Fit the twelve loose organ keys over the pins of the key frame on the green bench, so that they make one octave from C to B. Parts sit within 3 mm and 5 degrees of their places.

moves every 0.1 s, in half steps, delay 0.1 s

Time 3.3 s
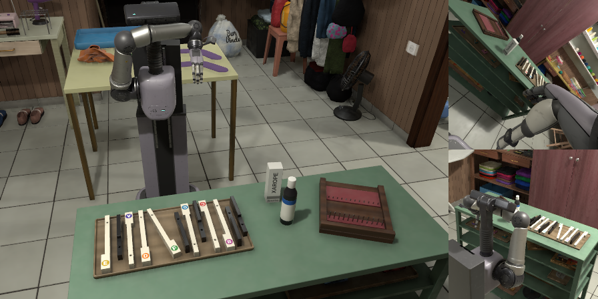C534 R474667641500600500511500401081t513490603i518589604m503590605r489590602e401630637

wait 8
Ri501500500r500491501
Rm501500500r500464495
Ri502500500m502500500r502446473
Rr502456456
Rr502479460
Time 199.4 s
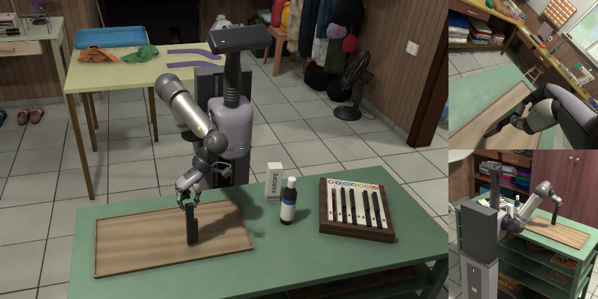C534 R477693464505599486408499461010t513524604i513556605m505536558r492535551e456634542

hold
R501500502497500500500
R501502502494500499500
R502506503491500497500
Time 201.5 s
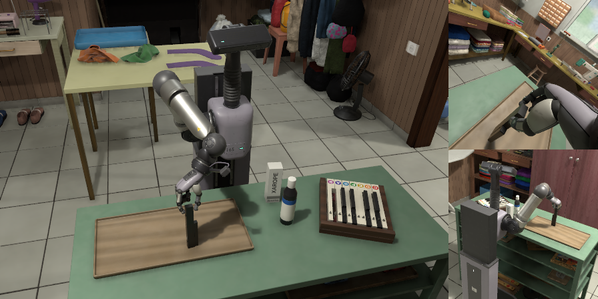C534 R477696464509596474407498463017t512519604i513561605m505536558r492535551e454633545

Rt500495500m500500504r500499504
Ri500502500
hold
R501498502500492500500r500500501
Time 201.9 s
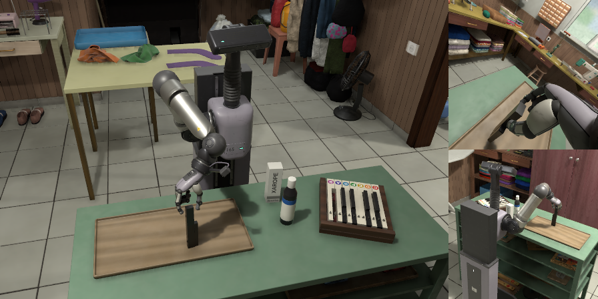C534 R476696464509596474407498463023t512515604i513564605m505536562r492534555e454633545

R501498502503482500500
R500498500507464503500e461510507
R500498500508444504500m500500501
R500498500510424508500
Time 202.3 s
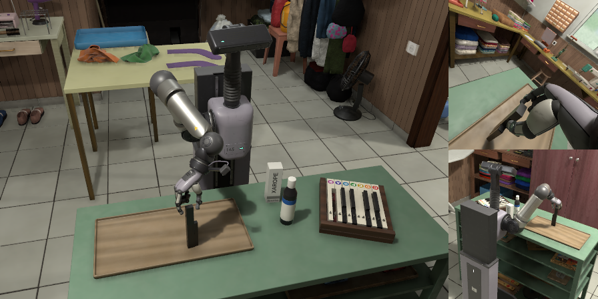C534 R476696464511597479415499448023t512514604i513565605m505536562r492534555e449634546

R502498499512408511500e415534515
R502498499512396514500
R502498499510392515500
R502498499507390517500
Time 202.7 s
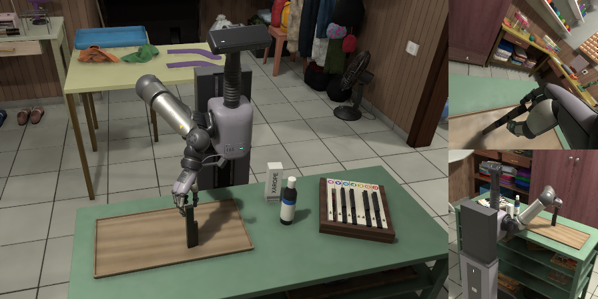C534 R476696464513599493454500411024t512514604i513565605m505536563r492534555e436640548

R504498499504390519500e420576490
R504496499501396519500e424592478
R502498499498404518500
R497498500498424514500e459566483
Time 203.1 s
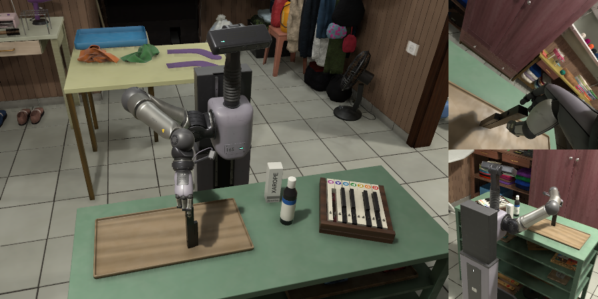C534 R477696464505600500511500401024t512514604i513565605m505536563r492534555e424653545

R500500503498444511500
R501498502497466507500
R501498502498482504500
hold
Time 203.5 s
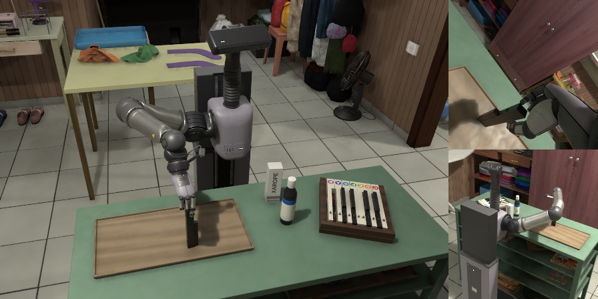C534 R476695464500600499535499406024t512514604i513565605m505536563r492534555e421658544

hold
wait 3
Rt500505500i500495500
hold
hold
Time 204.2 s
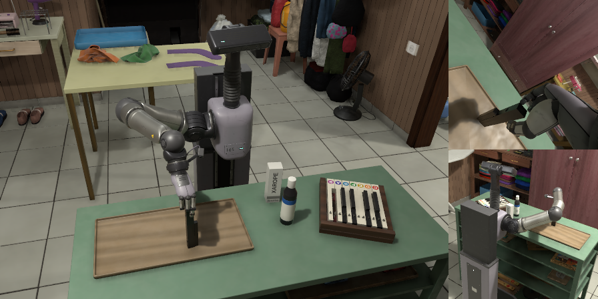C534 R476696464500600499536499407021t512516604i513562605m505536563r492534555e421658544

Rt500503500i500495500
Rt500503500
Ri500495500
Rt500503500i500495500
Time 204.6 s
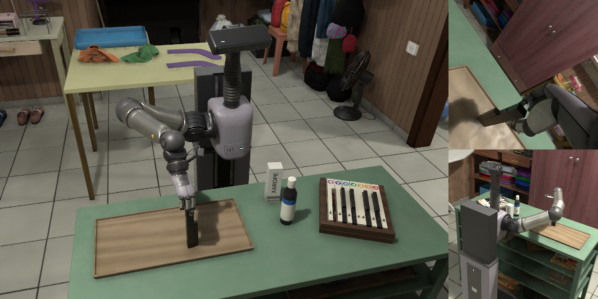C534 R476696464500600499536499407014t513520604i513557605m505536563r492534555e421658544

Rt500503500i500495500
Rt500503500i500495500
Rt500504500i500495500
Ri501495500
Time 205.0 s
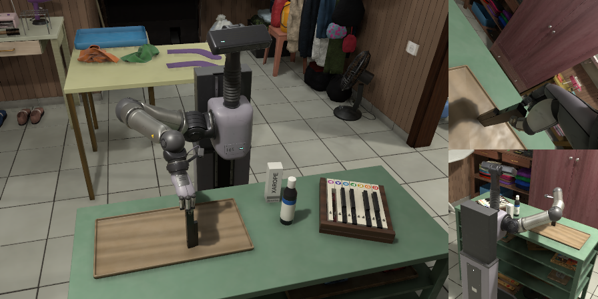C534 R476696464500600499536499407008t513523604i513551605m505536563r492534555e421658544

Rt500504500i501495500
Rt500501500i500498499
R503500500t501505499i501495498m500500499r500500499
Rt501509497i501491496m500500497r500500497
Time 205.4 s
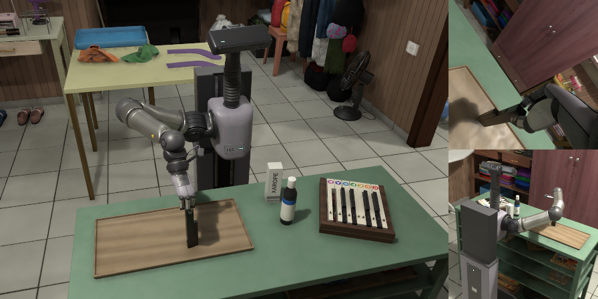C534 R476696464500600499536499407005t513525604i513548605m505536562r492534555e421658544

Rt501511496i502489496
R500498500m500500497
R492496499503500500500t501511497m500500497r500500498
R478496493r500500498
R463498489m500500497r500500498
